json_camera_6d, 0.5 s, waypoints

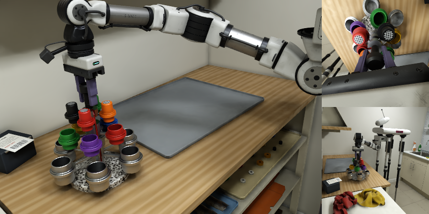R -192 -21 804, 5 91 41, -75 -24 62, 33. Base. Camera 541, -5 -91 -41
{"arm": {"position": [-0.192, -0.021, 0.804], "rotation": [-0.664, 0.336, -0.668, -0.747, -0.243, 0.619], "gripper": 0.033}, "base": [0.000, 0.000, 0.000]}

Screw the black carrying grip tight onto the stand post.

{"arm": {"position": [-0.193, -0.020, 0.803], "rotation": [-0.960, -0.065, 0.274, 0.276, -0.405, 0.872], "gripper": 0.027}, "base": [0.000, 0.000, 0.000]}
